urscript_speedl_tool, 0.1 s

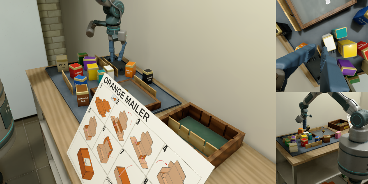R -105 444 1068, 0 100 0, -99 0 13, 20. Base. Camera 565, 2 51 86, 100 -4 0

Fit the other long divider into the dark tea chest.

speedl(in_tool([-0.197, 0.122, 0.004, 0.02, 0.05, -1.20]), a=5)
rq_move(198)
set_base([0.000, 0.000, 0.00])
